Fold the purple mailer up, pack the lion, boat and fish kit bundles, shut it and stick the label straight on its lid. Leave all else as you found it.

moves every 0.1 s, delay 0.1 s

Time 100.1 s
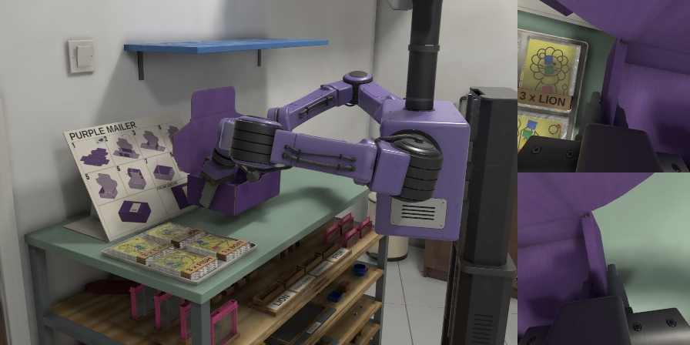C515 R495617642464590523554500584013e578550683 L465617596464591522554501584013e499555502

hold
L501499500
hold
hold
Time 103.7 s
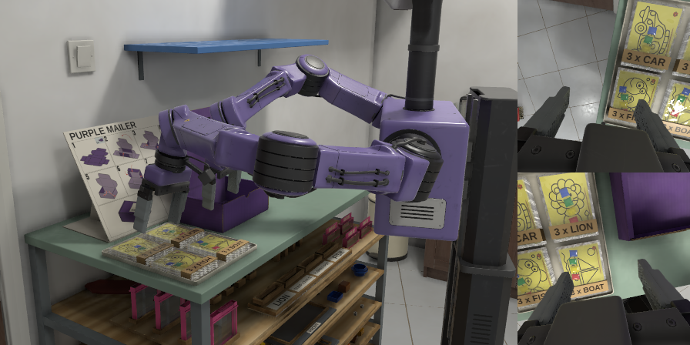C515 R476606566489597522553487584094e533535623 L446606519476597501553512584094e511553455

R492539475e490526475 L493539474
R495523490 L496522489
hold
R500501501
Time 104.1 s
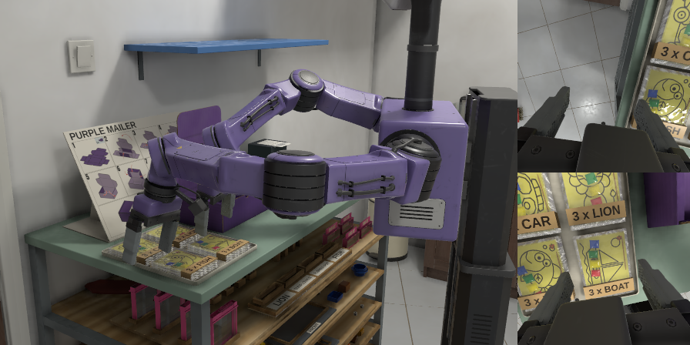C515 R473618557489597521552487584094e529544611 L443617510476597501553512584094e514559449

L501499500
hold
hold
hold
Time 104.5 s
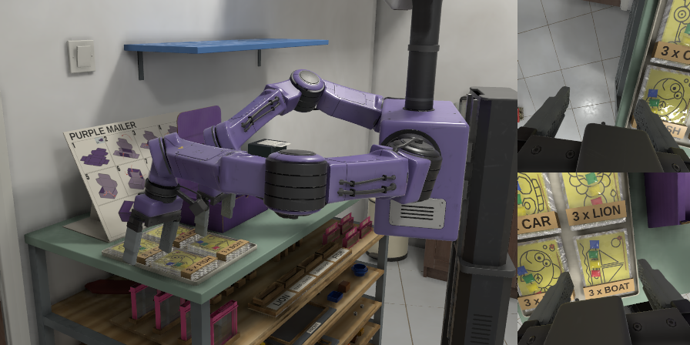C515 R474618557488597521552488585094e529544611 L443617510476597501553512584094e514559449

R501498500
R501498501 L500499502
hold
R500500501 L500500501
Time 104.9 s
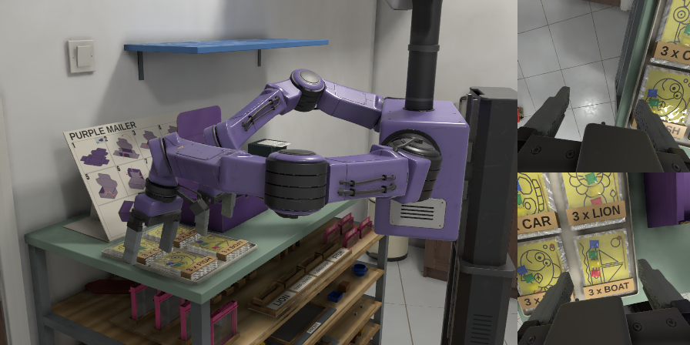C515 R474617557488597521552488585094e529544611 L443617510476597501553512584094e514559449

hold
L500500500
hold
R500512499 L501512500
R500533498 L503534499
R499540496e494522493 L504543499
